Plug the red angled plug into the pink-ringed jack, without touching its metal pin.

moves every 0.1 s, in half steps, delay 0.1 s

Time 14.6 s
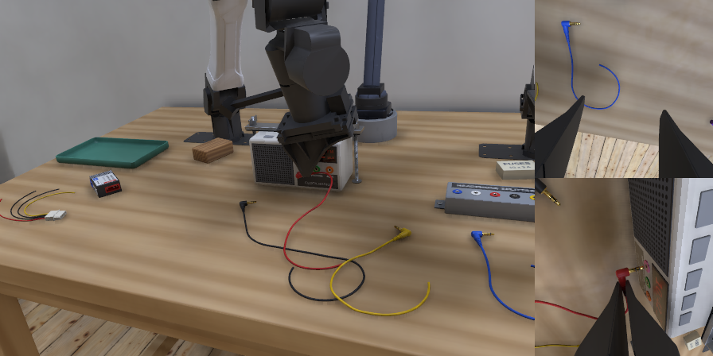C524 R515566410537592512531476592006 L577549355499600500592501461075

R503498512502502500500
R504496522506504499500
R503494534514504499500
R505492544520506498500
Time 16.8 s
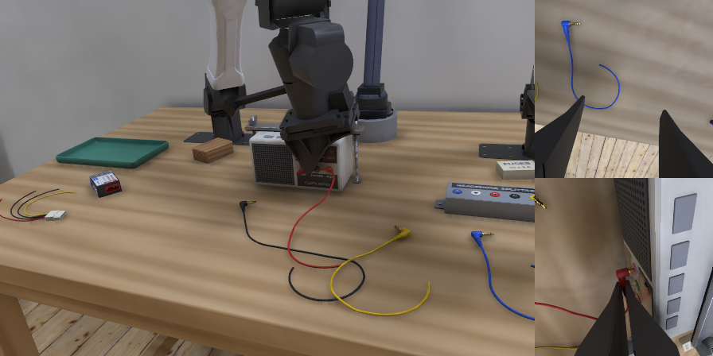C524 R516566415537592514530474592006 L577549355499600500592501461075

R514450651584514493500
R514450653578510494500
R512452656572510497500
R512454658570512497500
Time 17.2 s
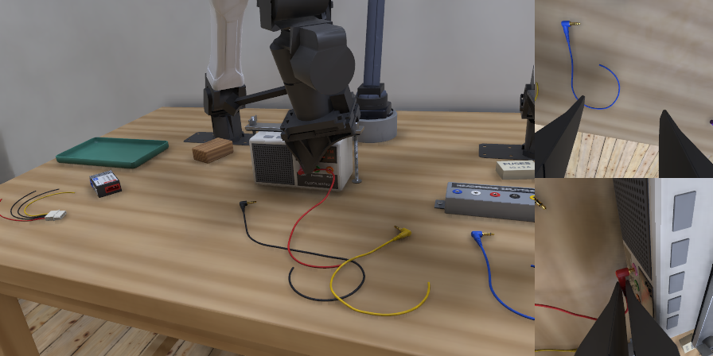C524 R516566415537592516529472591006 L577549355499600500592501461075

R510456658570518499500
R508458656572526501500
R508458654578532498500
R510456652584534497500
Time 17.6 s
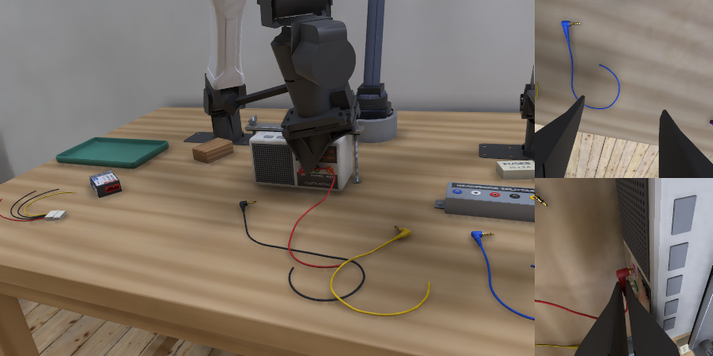C524 R517566416537592513529475592006 L577549355499600500592501461075

R509454644588532495500
R511452644590528493500
R511452646584520493500
R511454648578514496500
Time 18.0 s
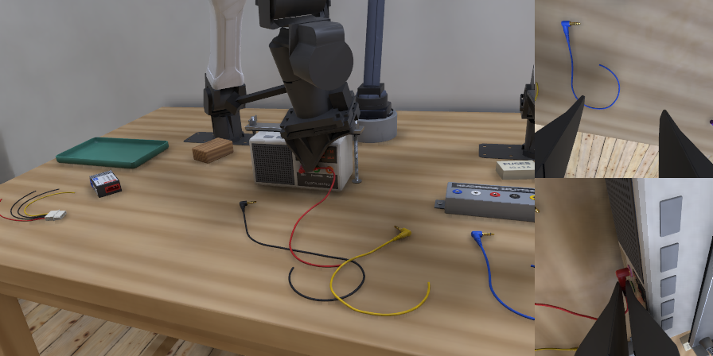C524 R517566416538591515533471590006 L577549355499600500592501461075

R511454648574512496500
hold
hold
R507464626564512497500
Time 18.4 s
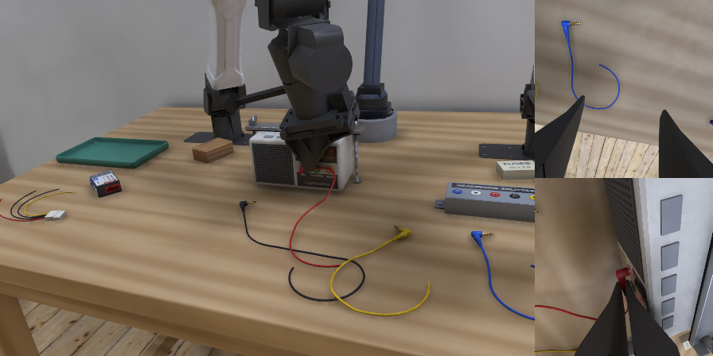C524 R517566416538591516532471590006 L577549355499600500592501461075

R505472602552508499500
R504480578540506498500
R502486556528502499500
R499492532516500498500
R499498508504498500500
R498500484494496501500
R496502464484494500500
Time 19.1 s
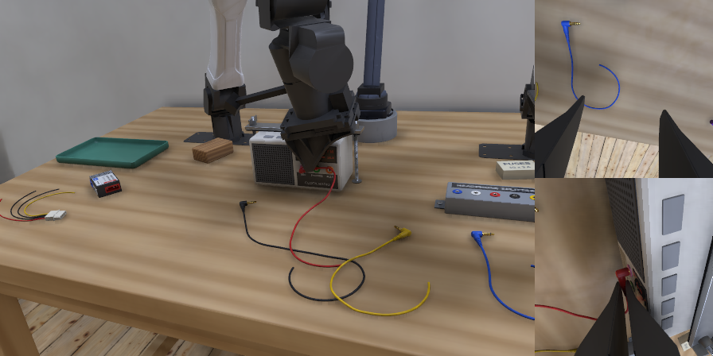C524 R516566415538592515531473591006 L577549355499600500592501461075

R498502460482494500500
R498502462
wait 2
R503500488492494499500
R504498502500496498510
R505498506502496498504
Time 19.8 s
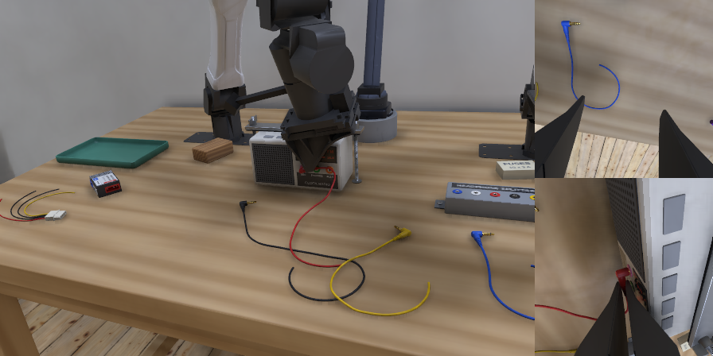C524 R516566414537592513531474592012 L577549355499600500592501461075

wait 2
R502498504
R500492502
R496486500
R492472497
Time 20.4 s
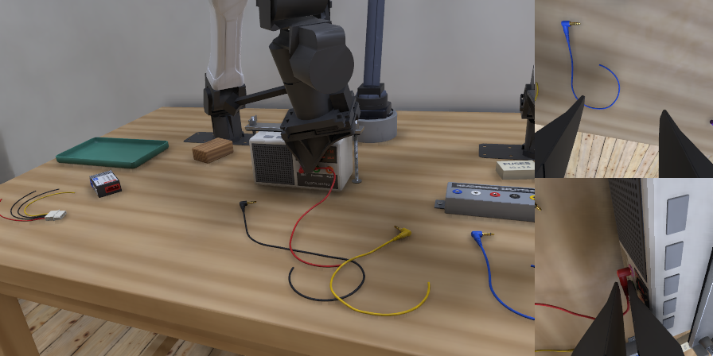C524 R516566414537592514530474592009 L577549355499600500592501461075

R485458495502498498505
R475448489
R464444486504498500513
R454448481
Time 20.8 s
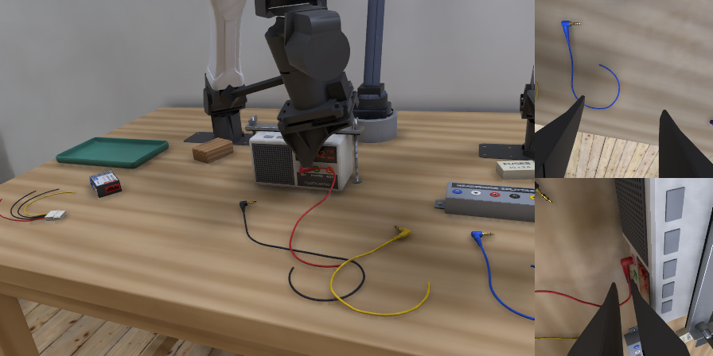C524 R514560411538592512531475592025 L577549355499600500592501461075

R446456481508498501510
R448466485
R455474493
R470484501
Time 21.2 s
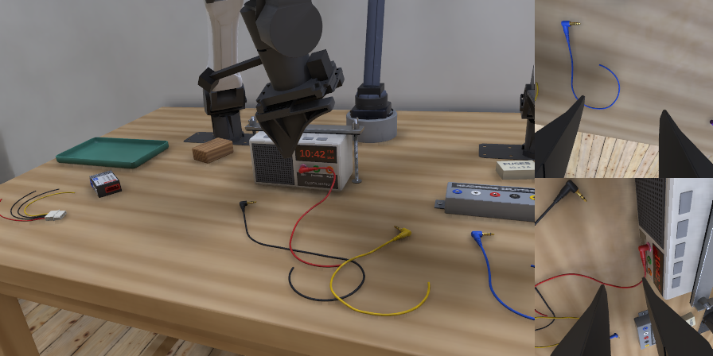C524 R507553405538592511532476592036 L577549355499600500592501461075

hold
hold
hold
hold
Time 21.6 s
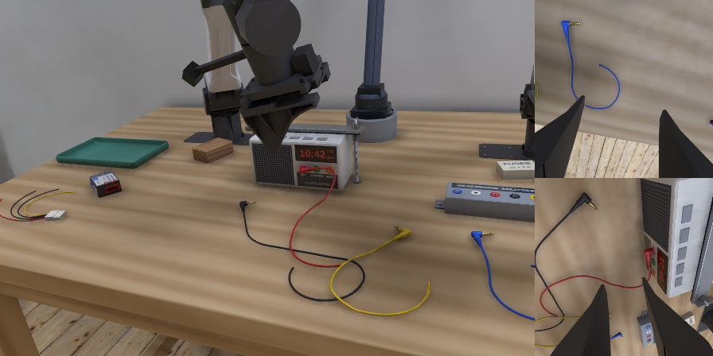C524 R504552405538592513531474591036 L577549355499600500592501461075

hold
hold
hold
R500502502
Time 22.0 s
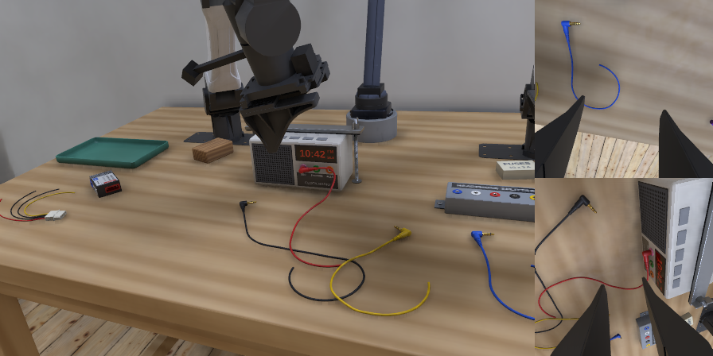C524 R504552405538592514531473591036 L577549355499600500592501461075

hold
hold
hold
hold
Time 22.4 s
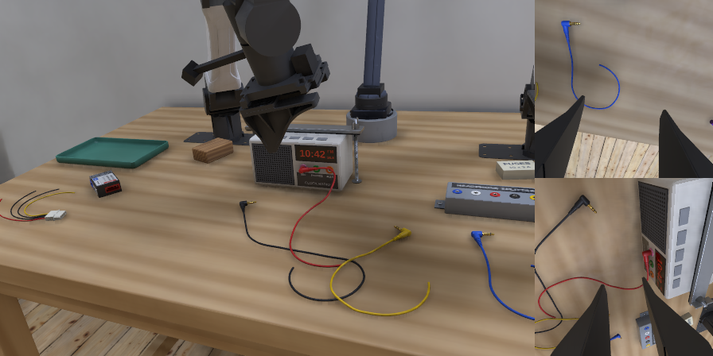C524 R504552405538592514531473591036 L577549355499600500592501461075

done
